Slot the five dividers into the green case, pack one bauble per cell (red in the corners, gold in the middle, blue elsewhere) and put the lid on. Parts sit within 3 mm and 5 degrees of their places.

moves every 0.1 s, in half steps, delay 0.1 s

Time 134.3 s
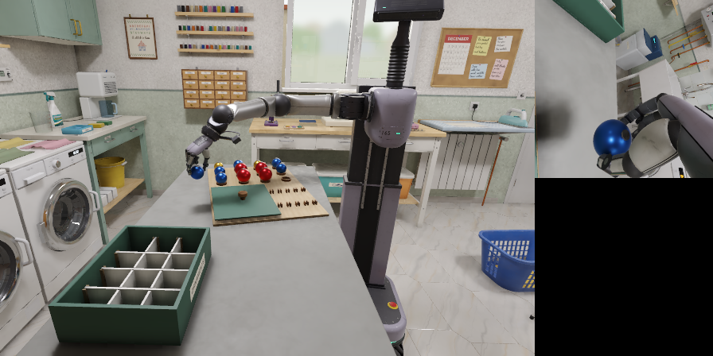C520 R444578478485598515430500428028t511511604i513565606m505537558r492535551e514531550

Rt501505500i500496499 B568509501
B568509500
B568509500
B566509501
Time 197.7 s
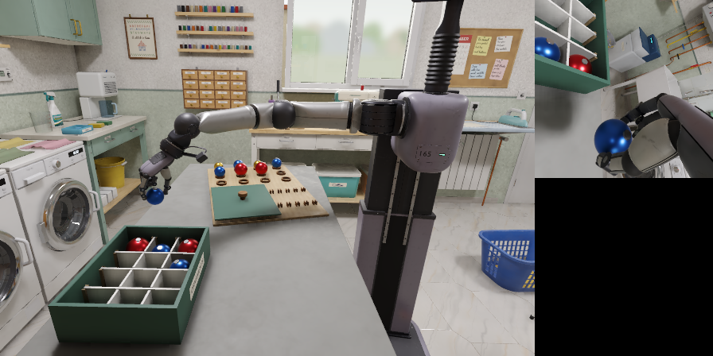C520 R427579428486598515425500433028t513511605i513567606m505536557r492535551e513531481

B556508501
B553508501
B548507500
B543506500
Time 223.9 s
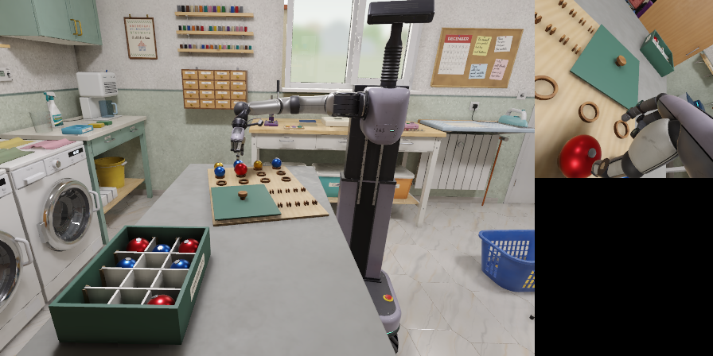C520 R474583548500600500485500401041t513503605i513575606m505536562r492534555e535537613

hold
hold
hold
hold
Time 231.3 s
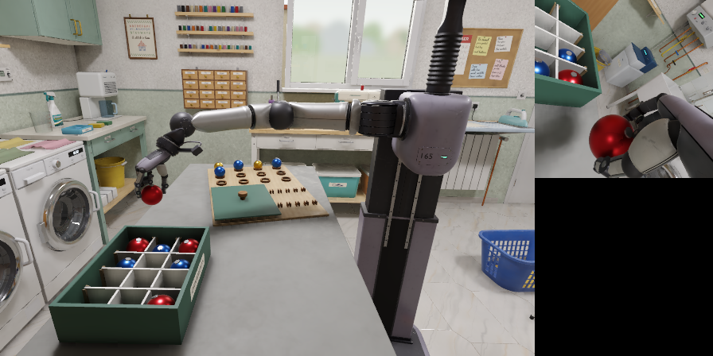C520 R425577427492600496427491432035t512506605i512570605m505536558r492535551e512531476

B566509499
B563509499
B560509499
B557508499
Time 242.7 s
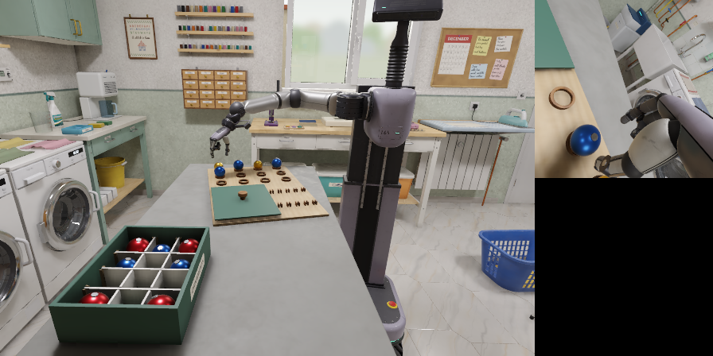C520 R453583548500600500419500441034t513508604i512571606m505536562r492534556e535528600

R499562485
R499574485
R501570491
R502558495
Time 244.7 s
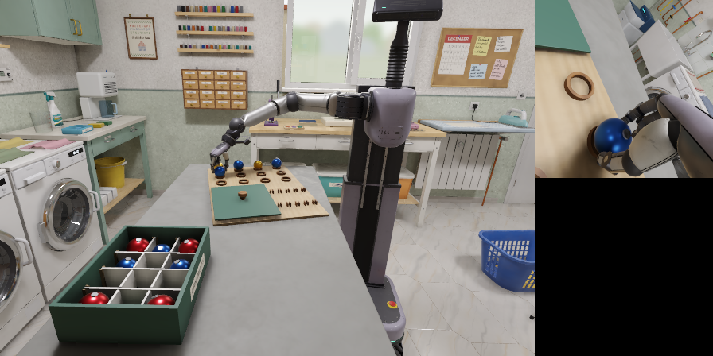C520 R452599546500600500419500441027t513513605i512568605m505536559r492534552e532532597

hold
hold
R501482497
R501462497
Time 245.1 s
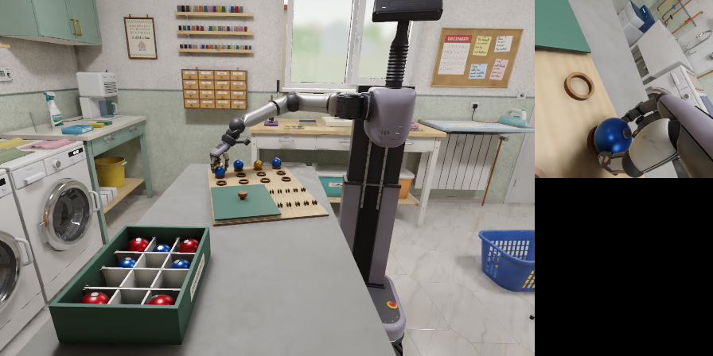C520 R452599546500600500419500441027t512513604i513568606m505536557r492535551e532532597

R502434499
R502414495500498500500e511486511
R504406471
R506410438
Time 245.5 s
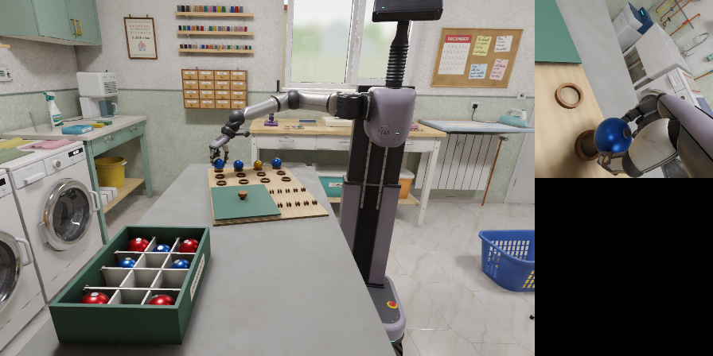C520 R452588546500600500419500441027t512513604i513568606m505536557r492535551e533529598

R508436403497496499500
R509464377
R512486361497496497500
R512496356497496497500
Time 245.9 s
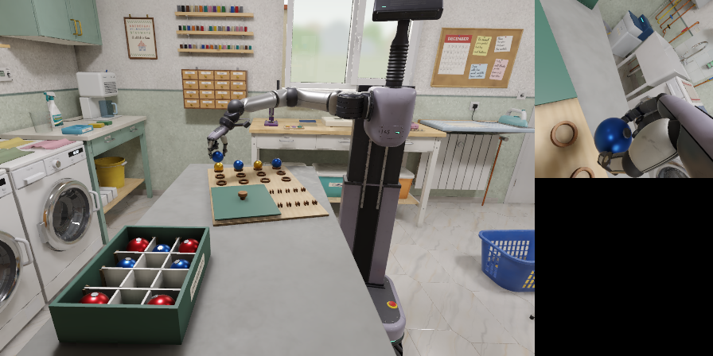C520 R453579531501600499420500440027t512513604i513568606m505536557r492535551e529526594

R513498354497496497500
R513498354497494499500
R513498354497494499500
R513498354497496499500
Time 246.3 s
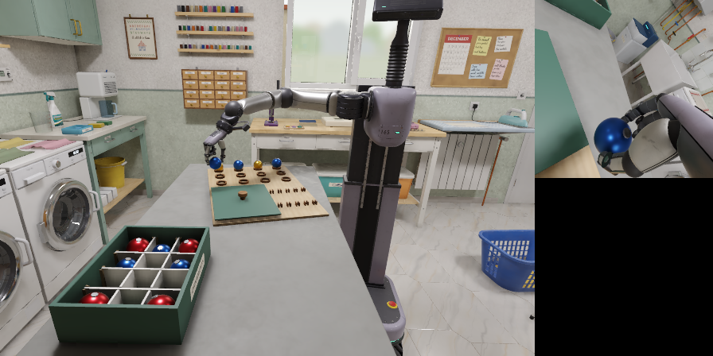C520 R455579507502600498422500437027t512513604i513568606m505536557r492535551e521526581

R513498354497496499500
R511498355497496499500
R511498359497496499500
R511498365497496499500t501504500
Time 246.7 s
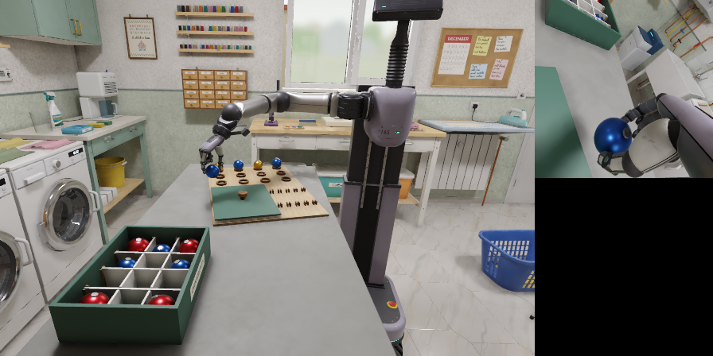C520 R456579484504600496424501436027t512513604i513568606m505536557r492535551e515529565

R511498389497496499500
R511498415
R507498450
R505498474
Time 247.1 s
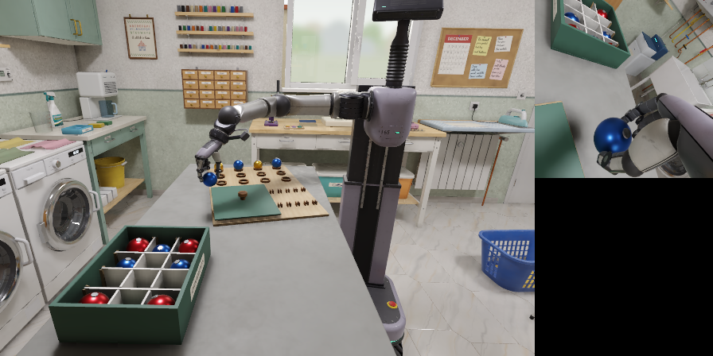C520 R457579466505600496425501434027t513513604i513568606m505536557r492535551e514531548

R503498492498500501500
hold
hold
hold
hold
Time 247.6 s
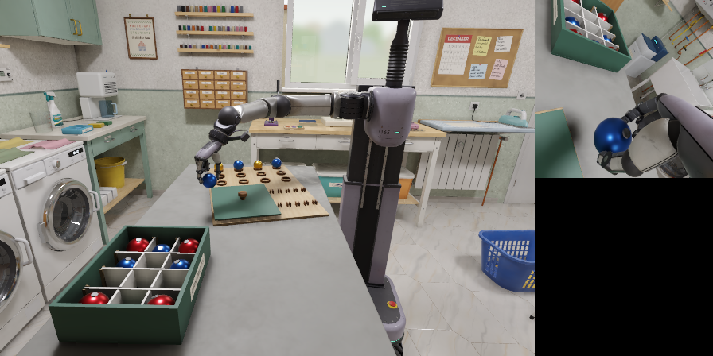C520 R458579464505600495425500434027t513513604i513568606m505536557r492535551e514531545

hold
R503498503
hold
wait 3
B502500500
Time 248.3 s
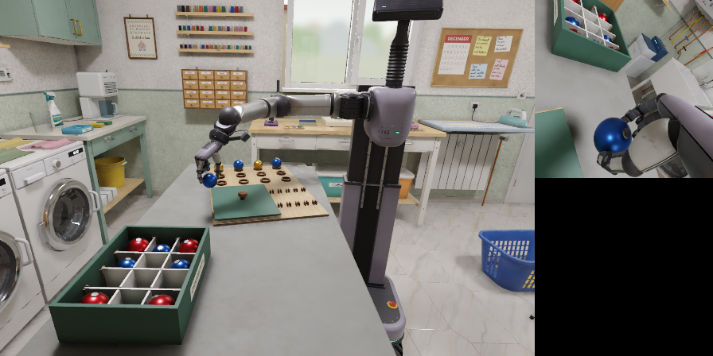C520 R458579465505600495425500434027t513513604i513568606m505536557r492535551e514531546

B509501500
B519503500
R502500493 B529504500
B538505500
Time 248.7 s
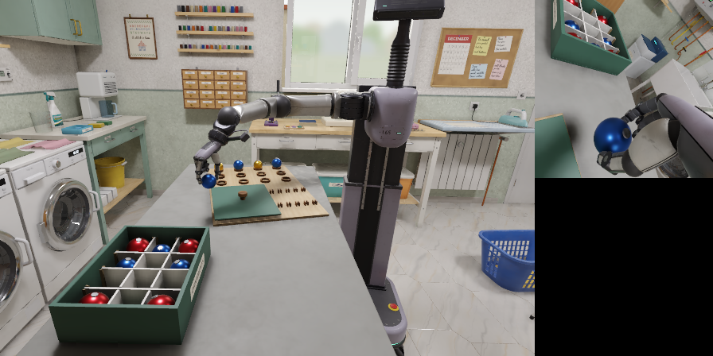C520 R458578460505600494425500434027t513513604i513568606m505536557r492535551e514531542

B547506500
R501500497 B553507500
B558508500
B563509500
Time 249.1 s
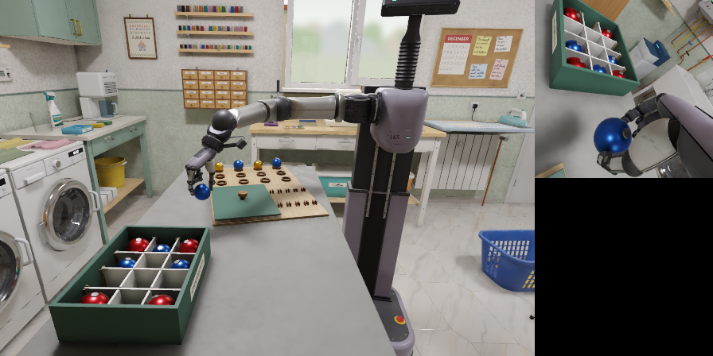C520 R457579438505600495425500434027t513513604i513568606m505536557r492535551e513531522

B566509500
B566509500
B565509500
B563508500
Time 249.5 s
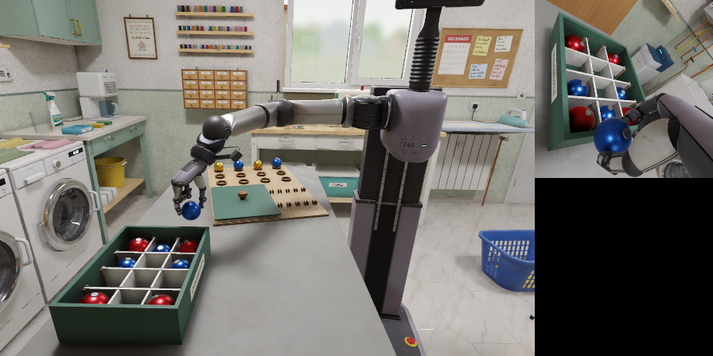C520 R456579408505600495425500434027t513513604i513568606m505536557r492535551e513531493

B560508500
B555508500
B549507500
B541505500
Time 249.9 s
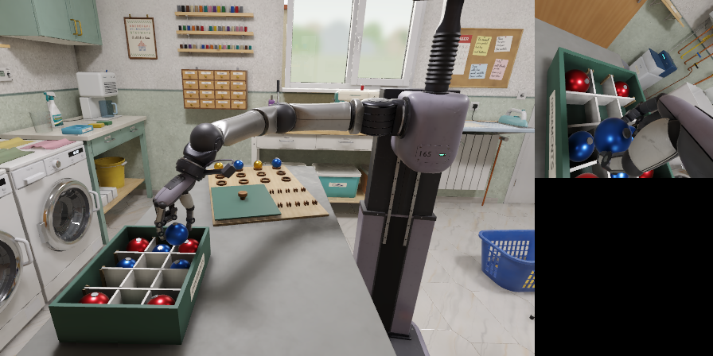C520 R456579382505600495425500434027t513513604i513568606m505536557r492535551e512531466

B532504500
B523503500
B513502500
hold
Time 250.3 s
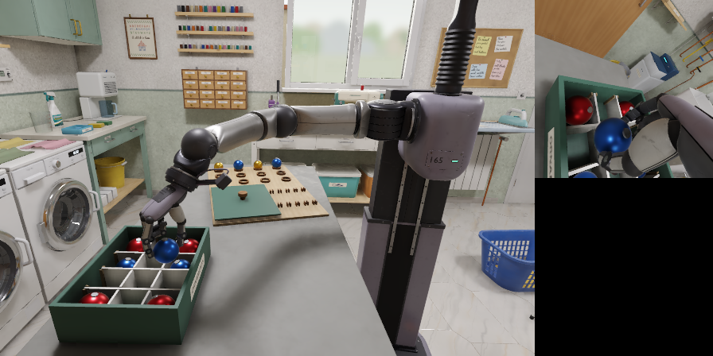C520 R455579369505600495425500434027t513513604i513568606m505536557r492535551e511531451

hold
hold
hold
hold
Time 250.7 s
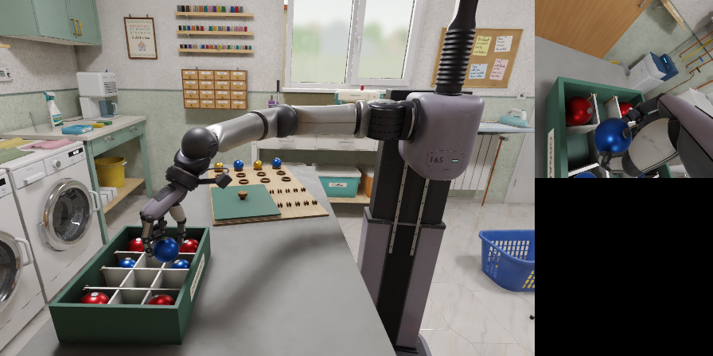C520 R455578369505600495425500434027t513513604i513568606m505536557r492535551e512531450

R507514497
R510532498500498500500
R511556500
R506570500
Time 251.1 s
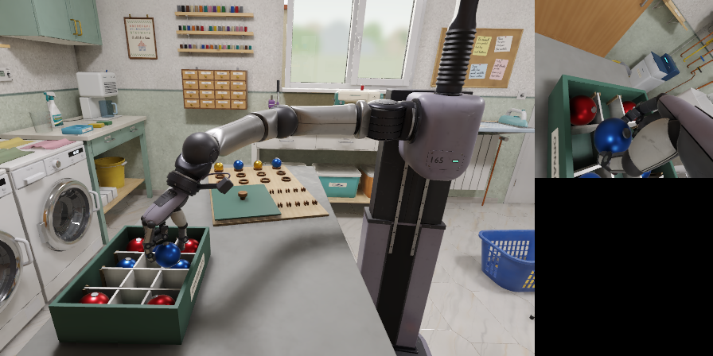C520 R456582369505600495425500434027t513513604i513568606m505536557r492535551e512532450

R504570500
R502560499
R503546501
R503534501t501503500i500497500
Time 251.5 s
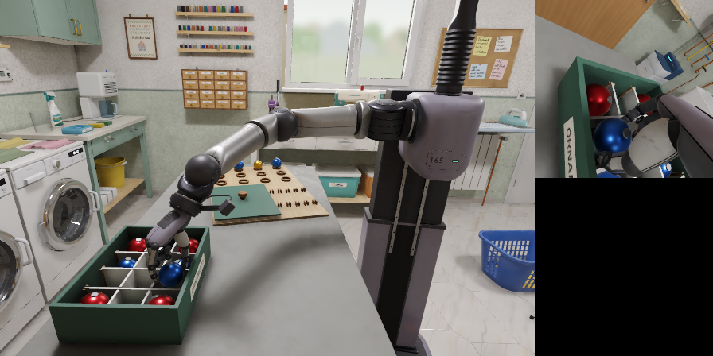C520 R456593368505600495426500433027t513513604i513568606m505536557r492535551e512533448

Rt500501500i500499500
Rt500499500i500501500
Rt500498500i500502500
Ri500502500
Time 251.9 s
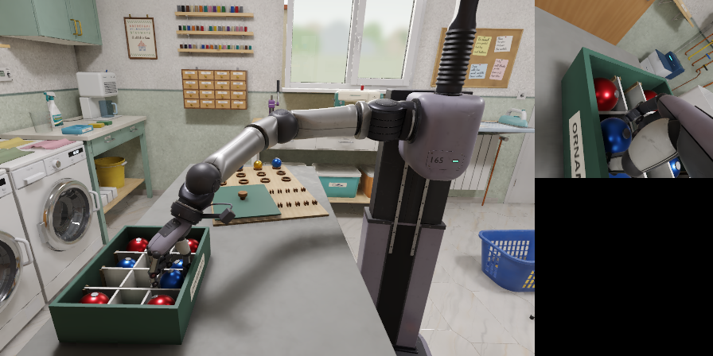C520 R456596369505600495425500433029t513511605i513569606m505536557r492535551e512534448

hold
Ri500502500
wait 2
R503488501i500503500
R503478501t499499500
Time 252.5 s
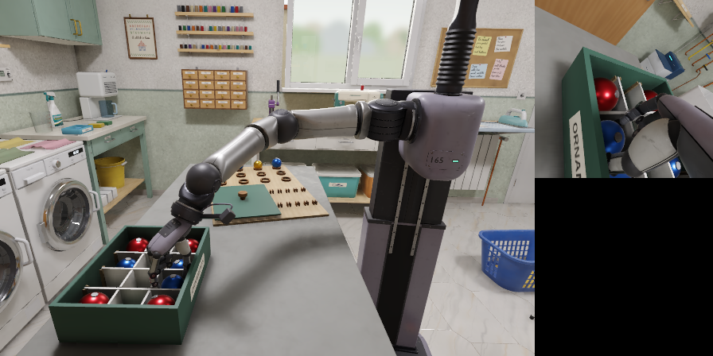C520 R456596369505600495425500433030t513511605i513569606m505536557r492535551e512534448

R503468501
R501460502
R503444501t500499500i500499500m500500502r500500501
R508428505501498502500t500497500i500499500m500500503r500499503
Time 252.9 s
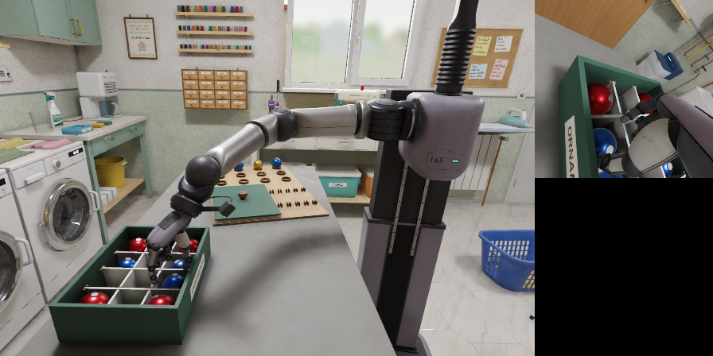C520 R456591369505600495425500433032t513510605i513572606m505536557r492535551e512533449

R529424521501490502500m500500504r500499504
R557434543501480502500
R582458565501472504500
R600480578501466504500m500500501r500500501
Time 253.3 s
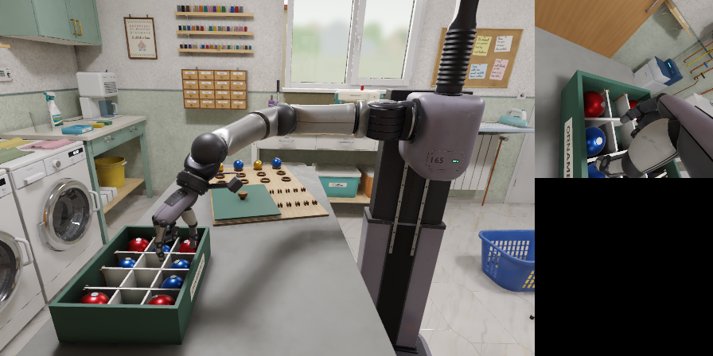C520 R461581372504600495430500429034t513508605i513571606m505536561r492534555e511531455

R609498585503462503500e524482619
R612506586503460501500e533478616
R614510587503460501500e538482612
R614510587503460501500e547480606
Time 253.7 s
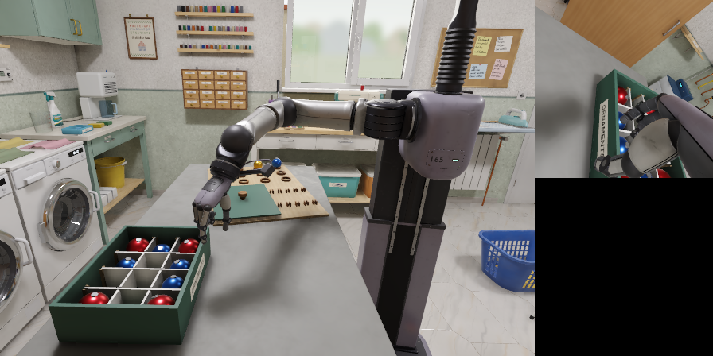C520 R478580386502600497446499416034t513507605i513571606m505536562r492534555e514528475

R616510587503458501500e551484601
R614510587503458503500
R613508583503460501500
R607510579503462501500
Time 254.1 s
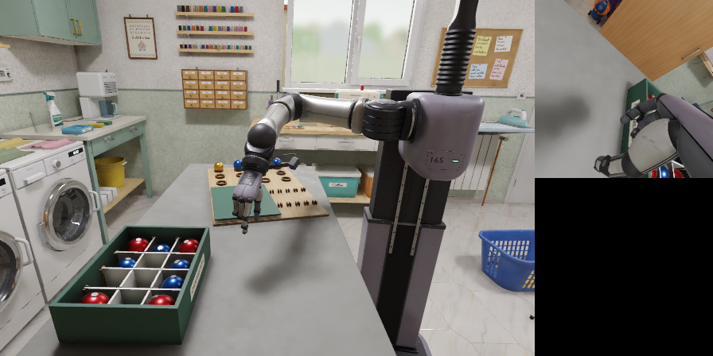C520 R496581400501600499466499406034t513507605i513571606m505536562r492534555e522526491

R589508565503470501500
R568506549503476501500
R543504529
hold
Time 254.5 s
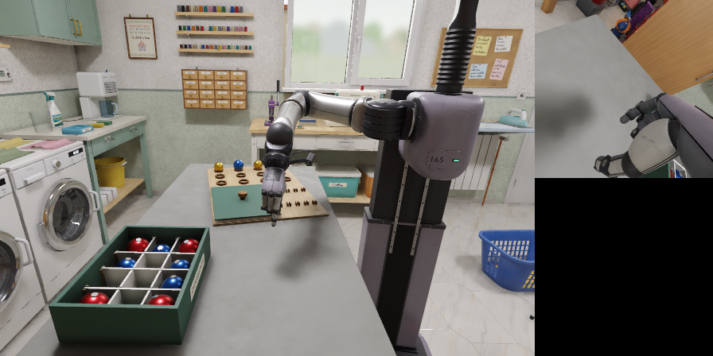C520 R509582411499600500482500402034t513507605i513571606m505536562r492534555e532524503

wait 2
R502500499
hold
B498500500
B494499500
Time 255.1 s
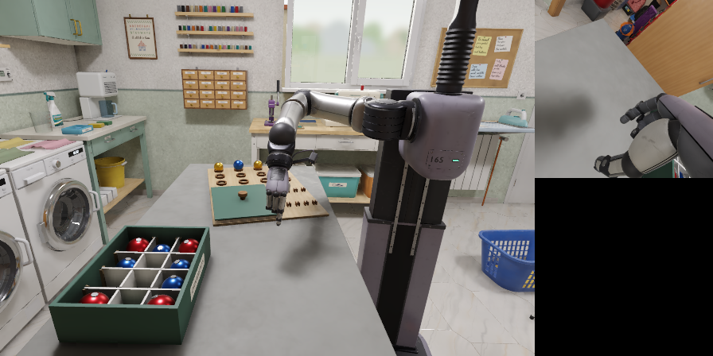C520 R511583412500600500484500401034t513507605i513571606m505536562r492534555e533524505

B488498500
B481497500
B474496500
B468496500
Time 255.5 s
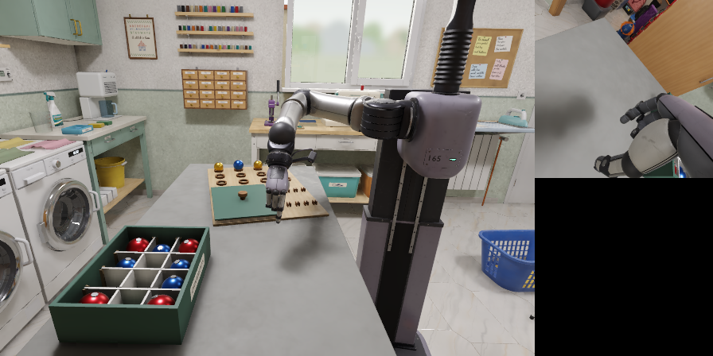C520 R511583416500600501484501401034t513507605i513571606m505536562r492534555e533524510

B462495500
B457494500
B452493500
B447492500
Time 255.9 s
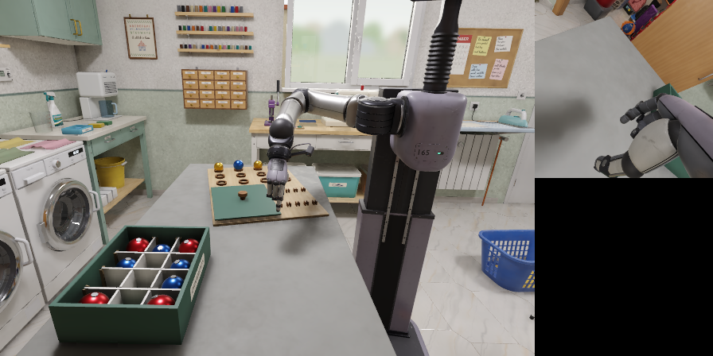C520 R511583433500600500484500401034t513507605i513571606m505536562r492534555e534524526

B443492500
B439492500
B436491501
B434490501
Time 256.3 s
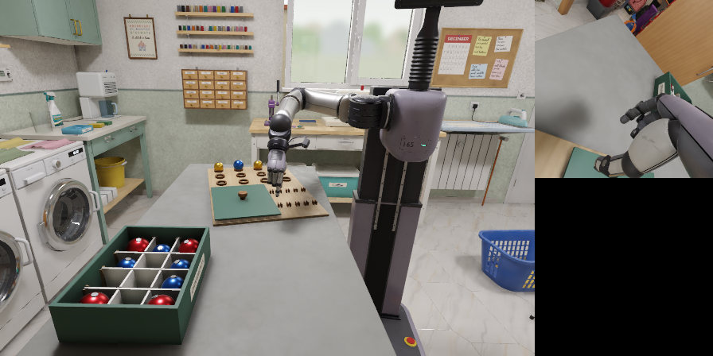C520 R511583458500600500484500401034t513507605i513571606m505536562r492534555e534524551

B432490500
B430490500
B429490500
B429490500
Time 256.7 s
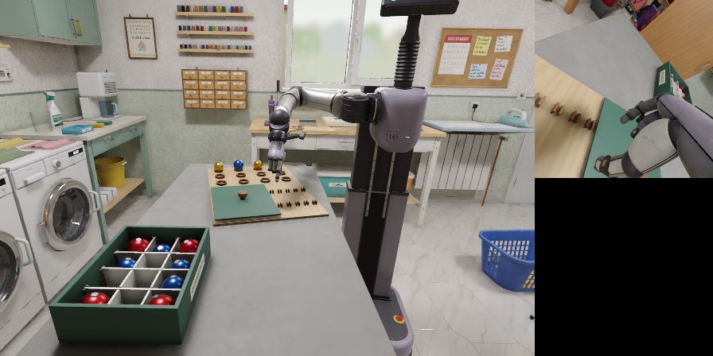C520 R512583489500600500484500401034t513507605i513571606m505536562r492534555e535524582

B430490500
B431491500
B433491500
B435491500
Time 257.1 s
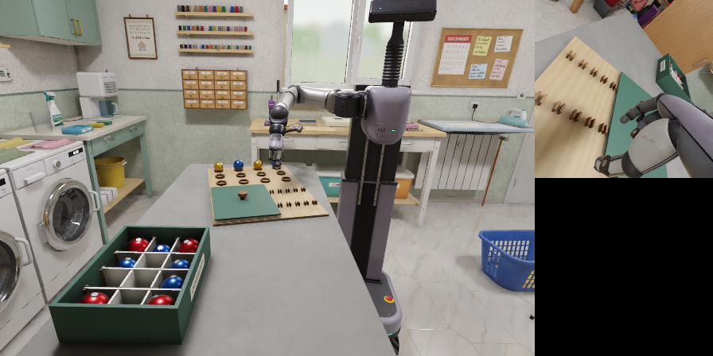C520 R513583521500600500484500401034t513507605i513571606m505536562r492534555e535524613

B438491500
B441491500
B445492500
B450493500
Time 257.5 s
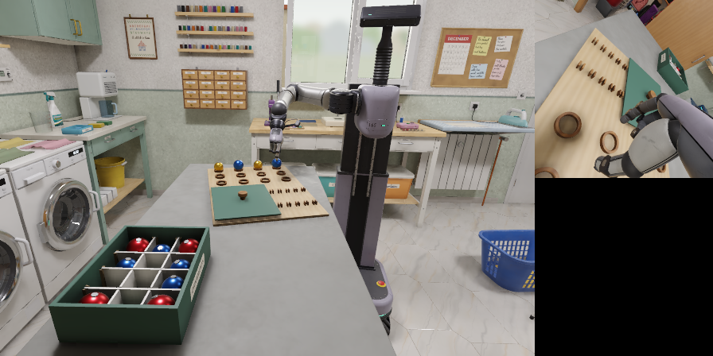C520 R513583549500600500484500401034t513507605i513571606m505536562r492534555e536524641

B455494500
B460494501
B465495501
B471496500
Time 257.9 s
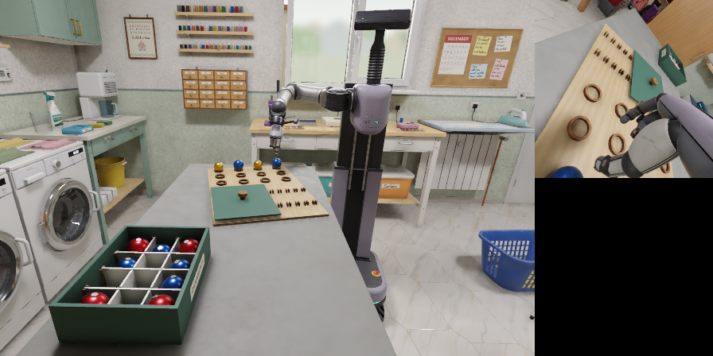C520 R514583569500600500484500401034t513507605i513571606m505536562r492534555e536524662

B478497500
B485498500
B491499500
hold
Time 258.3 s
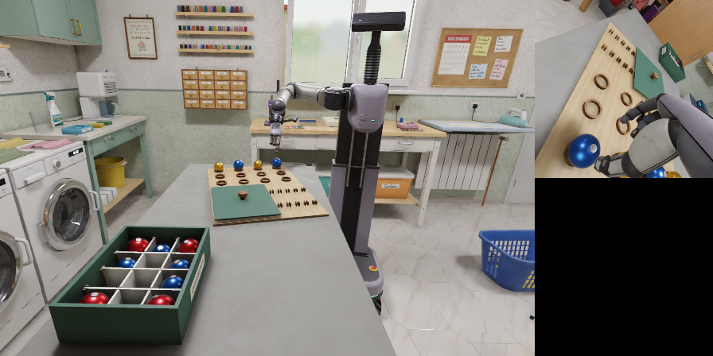C520 R514583580500600500484500401034t513507605i513571606m505536562r492534555e536524672

hold
R502520499
R501540502
R501562502500498500500
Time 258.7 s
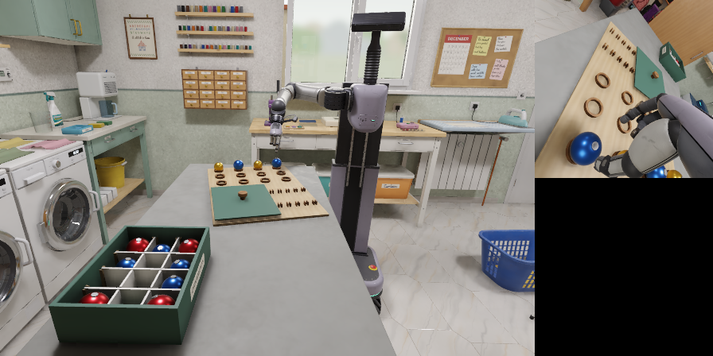C520 R514583580500600500484500401034t513507605i513571606m505536562r492534555e536524673

R501572502
R502570499
R502558499
R502536499
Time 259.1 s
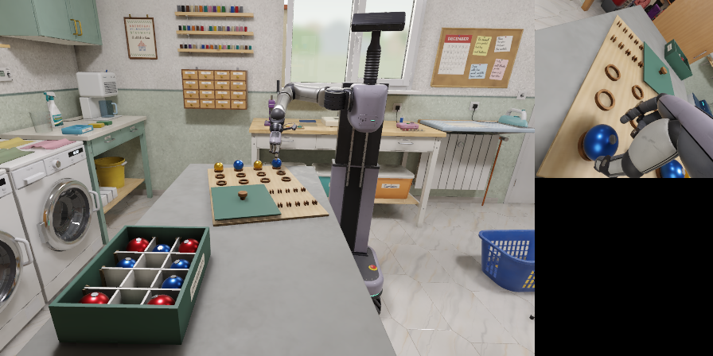C520 R514594581500600500485500401034t513507605i513571606m505536562r492534555e534525671

hold
hold
Rt500504500i500497500
Rt500505500
